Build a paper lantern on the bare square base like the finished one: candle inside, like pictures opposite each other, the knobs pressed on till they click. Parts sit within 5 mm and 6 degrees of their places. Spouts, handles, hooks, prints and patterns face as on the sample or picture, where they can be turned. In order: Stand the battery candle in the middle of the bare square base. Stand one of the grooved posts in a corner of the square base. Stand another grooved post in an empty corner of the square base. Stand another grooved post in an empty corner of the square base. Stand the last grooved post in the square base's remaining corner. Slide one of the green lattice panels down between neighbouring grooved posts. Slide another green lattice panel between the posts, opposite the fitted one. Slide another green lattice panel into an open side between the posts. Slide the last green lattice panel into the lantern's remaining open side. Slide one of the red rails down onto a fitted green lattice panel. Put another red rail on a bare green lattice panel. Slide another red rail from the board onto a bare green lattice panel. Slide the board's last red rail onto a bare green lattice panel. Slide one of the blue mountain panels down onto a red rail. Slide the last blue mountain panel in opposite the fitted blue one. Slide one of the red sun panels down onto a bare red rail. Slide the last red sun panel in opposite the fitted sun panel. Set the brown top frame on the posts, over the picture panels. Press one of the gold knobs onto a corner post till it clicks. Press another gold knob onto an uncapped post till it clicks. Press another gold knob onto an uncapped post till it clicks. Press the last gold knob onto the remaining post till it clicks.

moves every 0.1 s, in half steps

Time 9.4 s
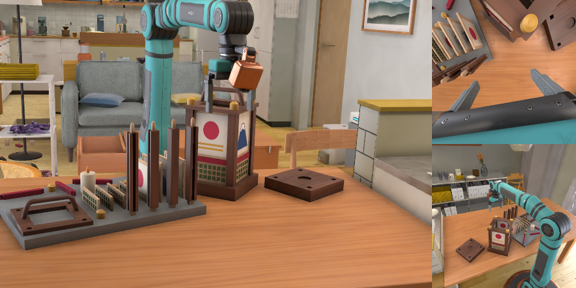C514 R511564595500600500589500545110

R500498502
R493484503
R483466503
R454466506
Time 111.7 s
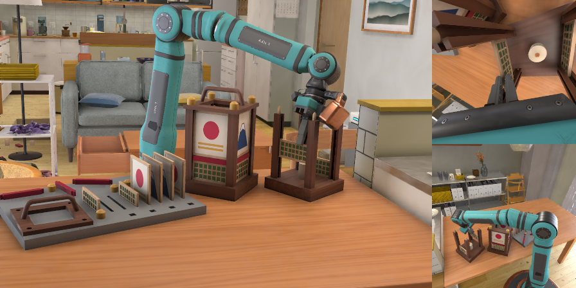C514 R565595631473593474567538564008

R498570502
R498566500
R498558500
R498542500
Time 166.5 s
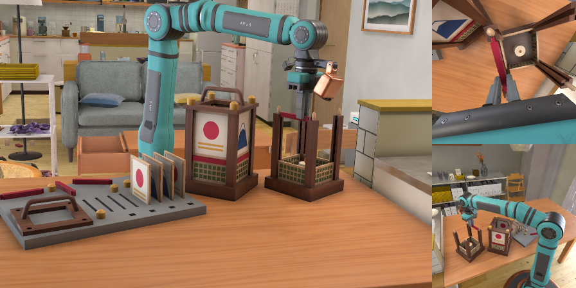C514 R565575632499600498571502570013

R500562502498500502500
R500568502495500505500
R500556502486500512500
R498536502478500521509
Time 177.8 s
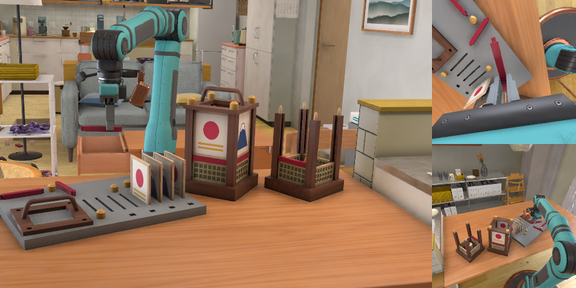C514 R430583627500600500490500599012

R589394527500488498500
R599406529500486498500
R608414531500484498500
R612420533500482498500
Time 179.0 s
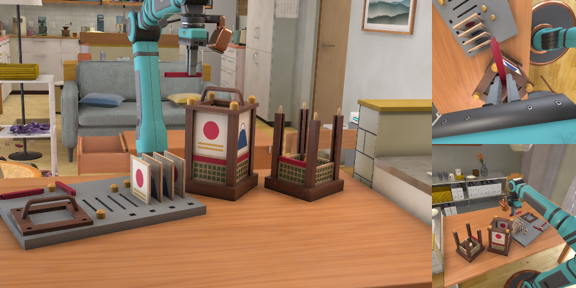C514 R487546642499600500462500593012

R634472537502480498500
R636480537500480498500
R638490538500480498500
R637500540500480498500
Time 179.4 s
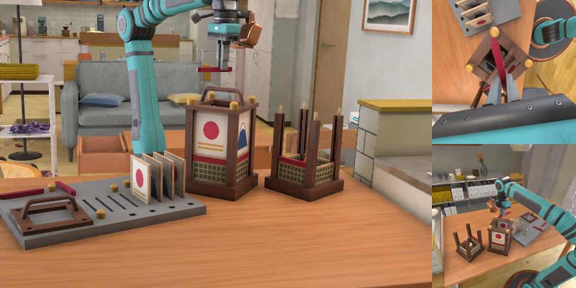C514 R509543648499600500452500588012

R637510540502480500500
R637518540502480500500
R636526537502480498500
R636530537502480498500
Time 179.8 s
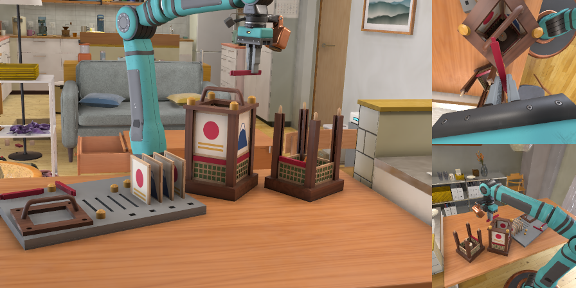C514 R532545654499600500442499581012

R634532537500482498500
R634534537500482500500
R630538536500482500500
R620544535502482498500
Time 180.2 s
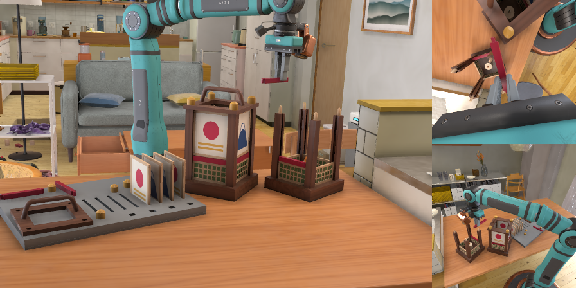C514 R554551660498600500434499575012

R597554527502486498500
R568564520500490498500
R539566511
R517558507
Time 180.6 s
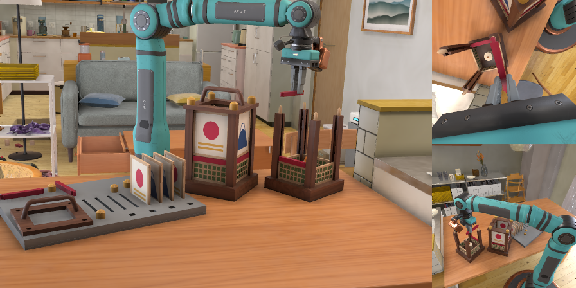C514 R565561663498600500430499571012

R504538503
hold
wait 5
R496498499
hold
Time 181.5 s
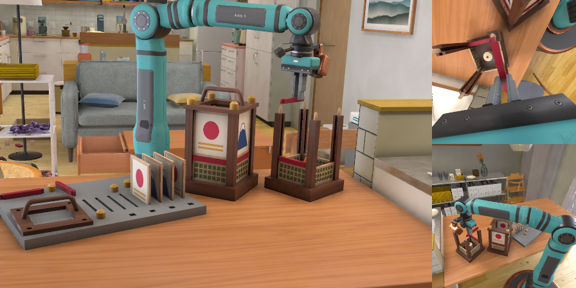C514 R566565663499600500430499571012

hold
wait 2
R498500502502500498500
R498506502502502498500
R498510502
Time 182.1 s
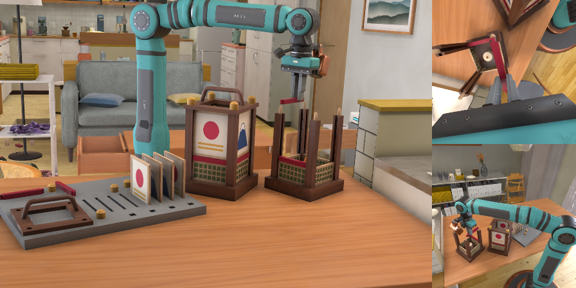C514 R565566663499600501430499571012

R498512502
R498510502500500498500
R498510500
R498510500
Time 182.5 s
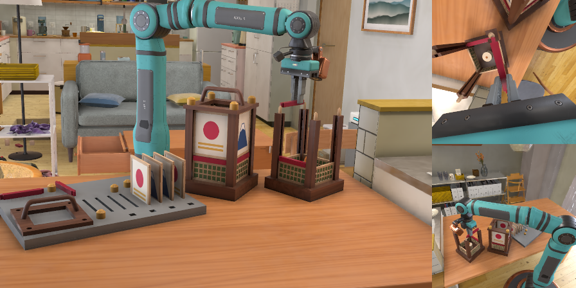C514 R566568663500600502430499572012

R498512500
R498512502
R498512502
R498512502
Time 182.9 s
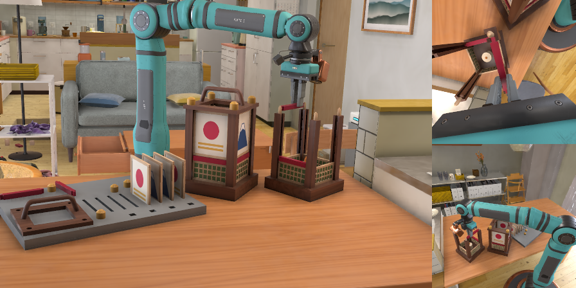C514 R566570663500600502430499572012

R498512502
R498512500
R498510502
R498508502
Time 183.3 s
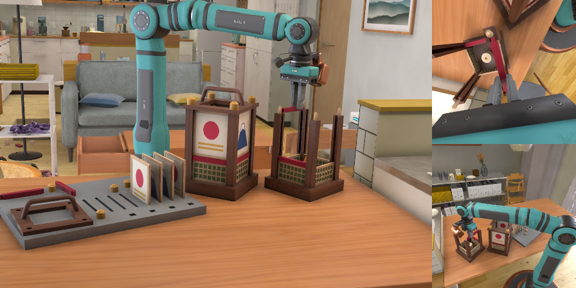C514 R566572663500600501430499572012

hold
hold
hold
R498522500500500498509
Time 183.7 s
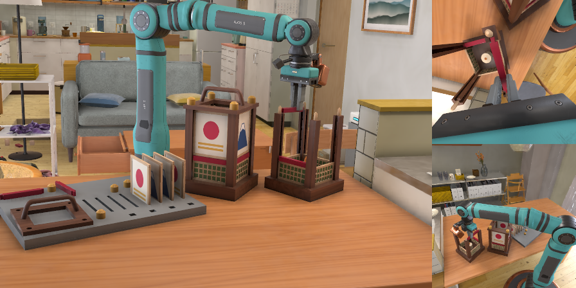C514 R566573663500600501430499572012

R500546500
R500566500498500498500
R500570500495500495509
R500556500486500485500
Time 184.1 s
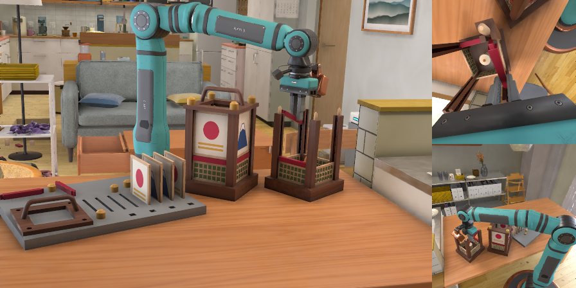C514 R566583663501600500430500572013

R498536500478500476500
R498516500469500468500
R498510500467502466500
R500518500469500468500
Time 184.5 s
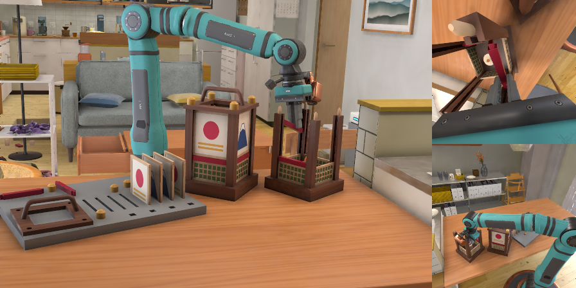C514 R566588662515598486432521570013

R500532500474500473500
R500558500483500483500
R498576500
R500584500
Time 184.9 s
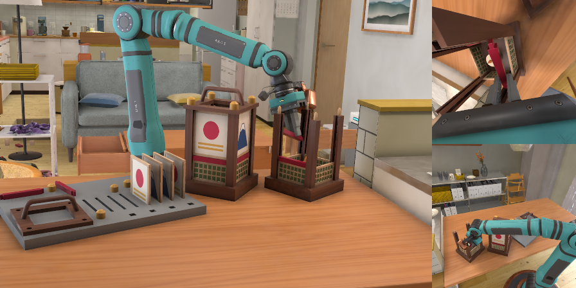C514 R566596662527593474435537567013

R500574500
R500556500
R498536502
R498520502
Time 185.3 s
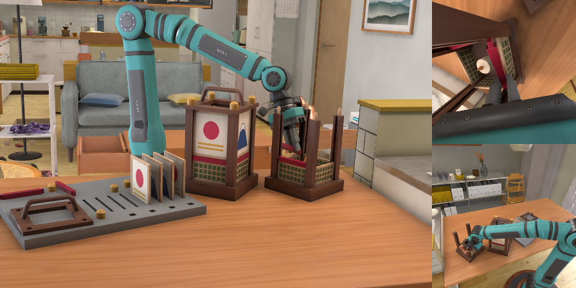C514 R566607662527593474436537567013

hold
hold
hold
R498498502
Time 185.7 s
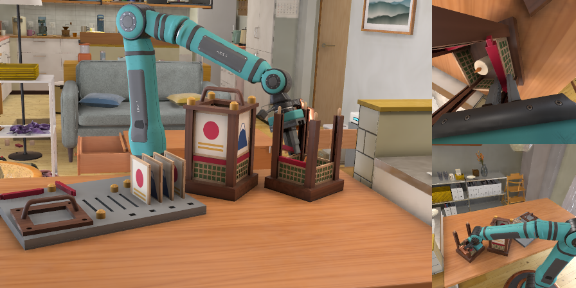C514 R566608662527593474436537567013

hold
R498498502500500500512
hold
hold
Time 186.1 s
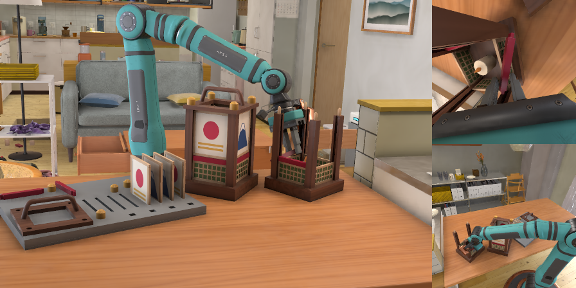C514 R566609662527593474436537567025

hold
hold
hold
hold
hold
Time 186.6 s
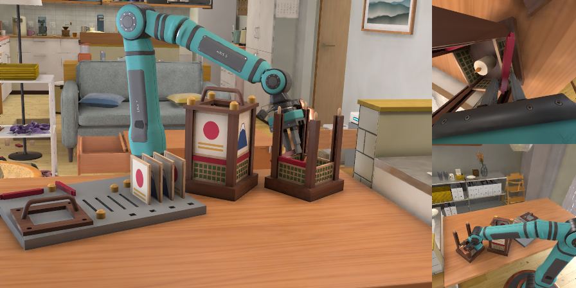C514 R566609662527593474436537567025

R498474502
R498448502
R498420502
R498406502
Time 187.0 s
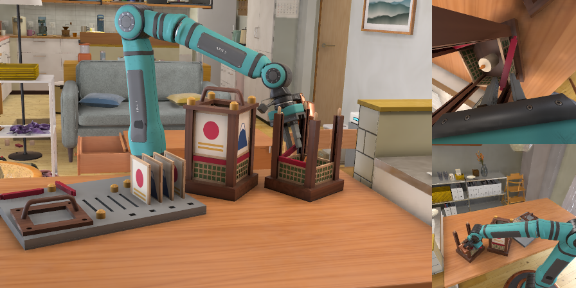C514 R566602662527593474436537567025

R498404502503500505500
R498408502510500510500
R498418502521500520500
R497428504528500527500
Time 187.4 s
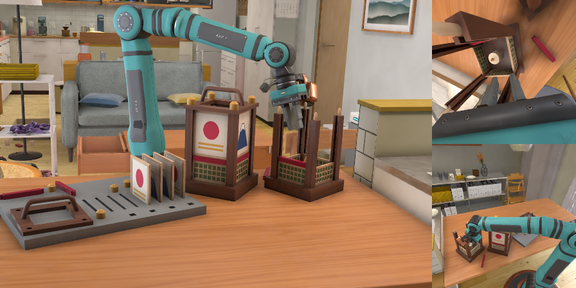C514 R566587662522595479434531569025

R497434504533500534500
R495430503533500534500
R492410501528500527500
R482390497519504518500
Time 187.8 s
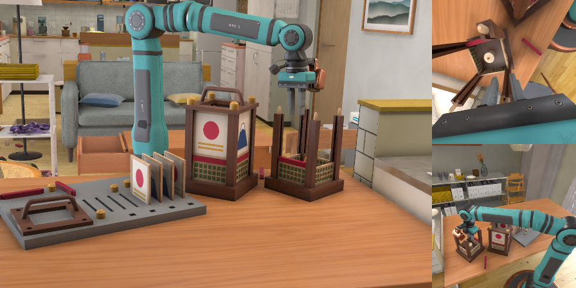C514 R566575663505600497431506572025

R452388486510512510500
R421402474505522505500
R391422461502530502500
R378434457500534502500
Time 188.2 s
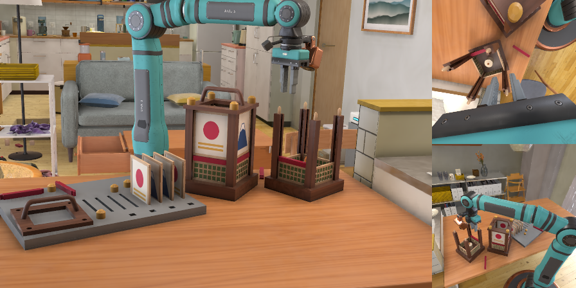C514 R555558659501600502438499579025

R372442456498536502500
R372448454498538502500
R370456451498538502500
R366464451498538502500
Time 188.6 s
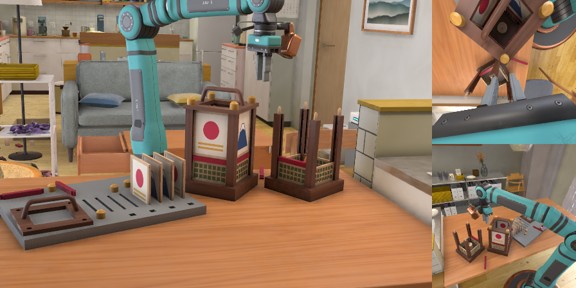C514 R534549651501600501456500590025

R364476450498538502500
R362488452498540502500
R362500450500540502500
R362510450500540502500
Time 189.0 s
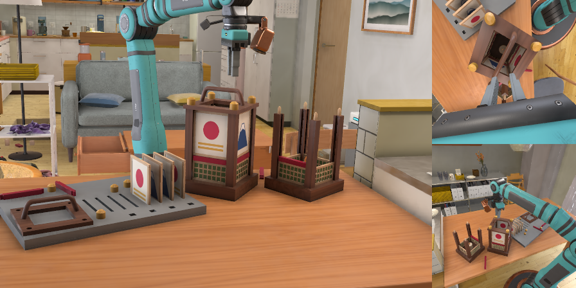C514 R512546643501600501478500597025

R362518450498540502500
R364526450498538502500
R364530450498538502500
R366536451500538502500
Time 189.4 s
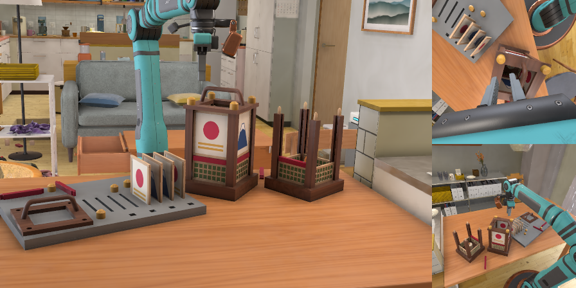C514 R489550635501600500500500600025

R368542451500538502500
R368546451500538502500
R370550451498538502500
R370554453497536504500
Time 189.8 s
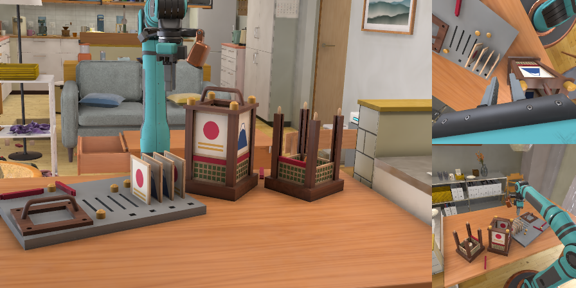C514 R468557627502600501522499598025

R370556453497536504500
R372558454500536502500
R372558454500536502500
R372558454500536502500
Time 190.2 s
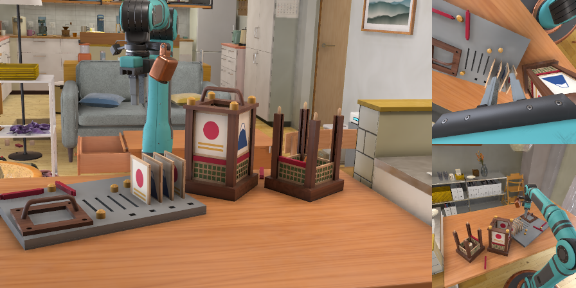C514 R446567619501600500542499591025

R372558454500536502500
R372558454500536502500
R374562454500536502500
R378568455500534502500
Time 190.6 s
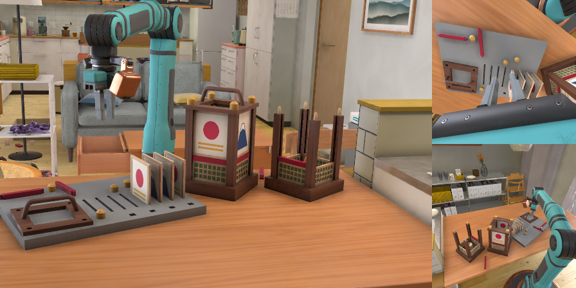C514 R425576611501600500560499580025

R389582459497532504500
R403598465497528504500
R424616473500522502500
R443628480500516502500
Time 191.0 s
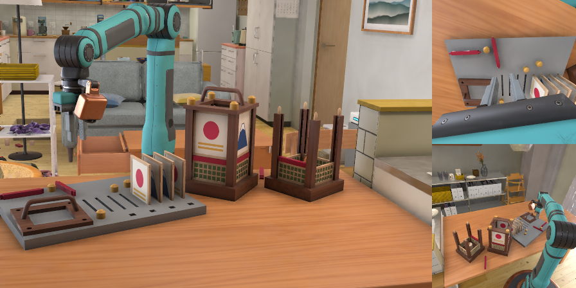C514 R408591605501600500572500569025

R466632488500510502500
R483628495
R494604501
R500578502
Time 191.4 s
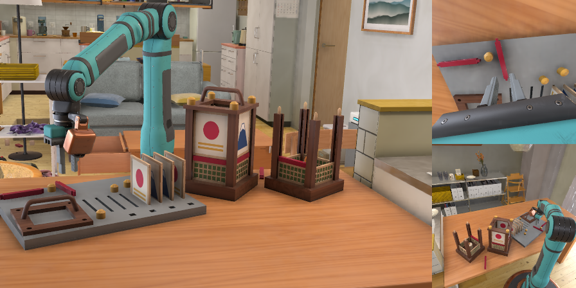C514 R404613603500600500575500566025

R500544502
hold
hold
hold
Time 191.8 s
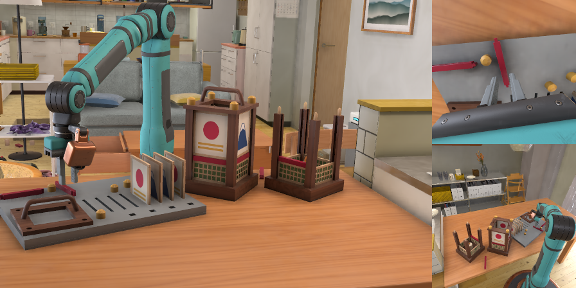C514 R404619603500600500575500566025

R502498502
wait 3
R503498505
hold
hold
R502496502
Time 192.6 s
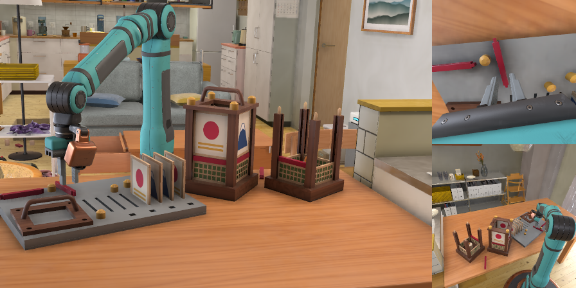C514 R404619603500600500575500566025

hold
hold
R500508502
R500520500500502500500
R500528500
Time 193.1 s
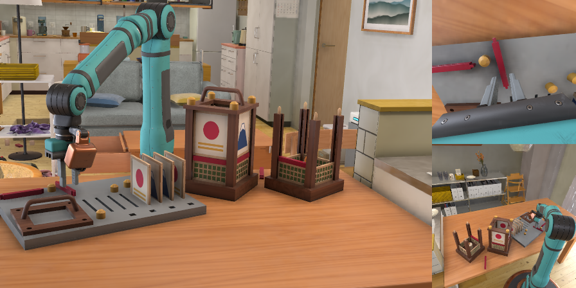C514 R404621603500600500576500565025

R500526500
R502516502
hold
hold
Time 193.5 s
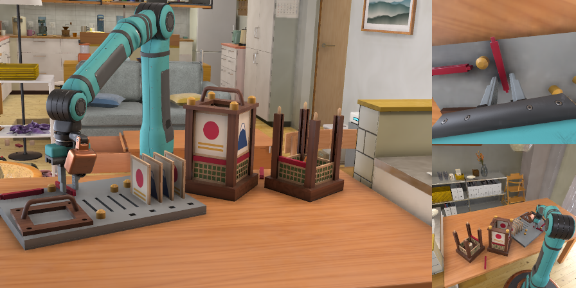C514 R404624603500600500576500565025

hold
R500498502500500500475
hold
hold
hold
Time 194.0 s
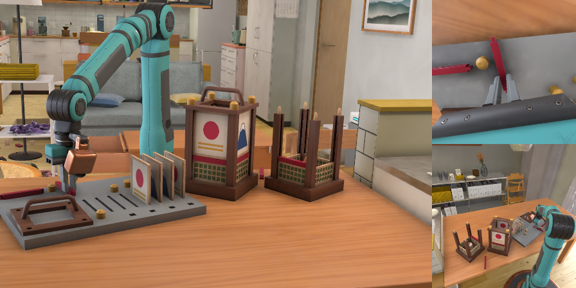C514 R404624603500600500576500565012

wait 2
R502474502
R502448502
R506410503
R511386504
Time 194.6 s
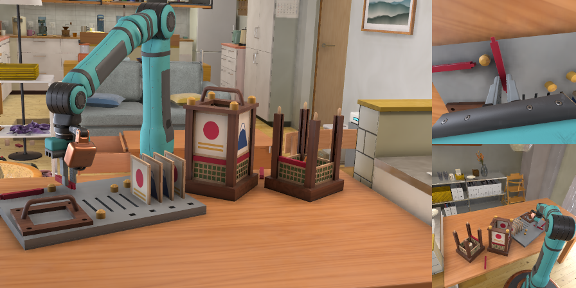C514 R404617603500600500576500565012

R529372507
R549370510
R573380512
R593394516
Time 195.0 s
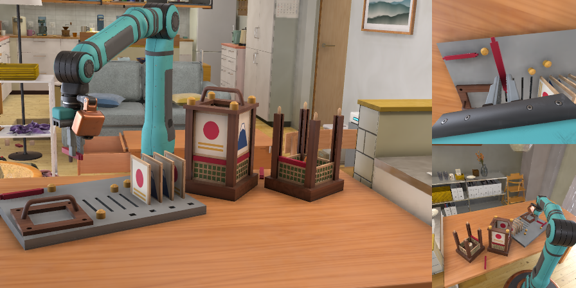C514 R411596604500600500576500565012

R608410519
R618420520500498498500
R624426521
R626426522
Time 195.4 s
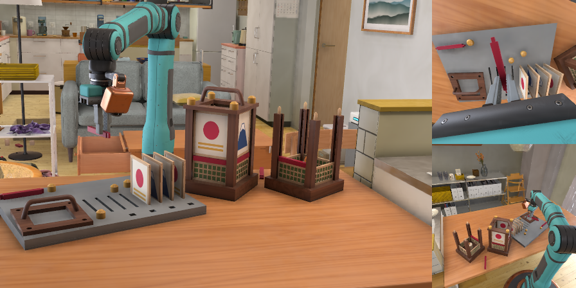C514 R430582607500600500575500566012

R626428522
R624428521
R626430522
R626432522500498498500
